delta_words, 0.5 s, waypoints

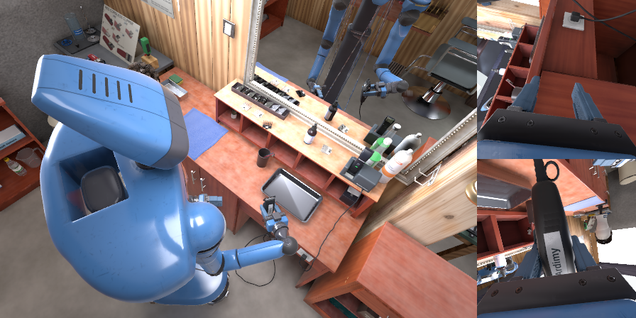R 218 1131 498, -28 33 90, -96 0 -29, 51. L -11 1407 643, 100 -2 3, 2 100 1, 60. Base. Camera 2095, 6 83 56, 100 -7 0

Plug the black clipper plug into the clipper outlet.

R up 1 tipaway 0 close 10 L right 0 B444595548
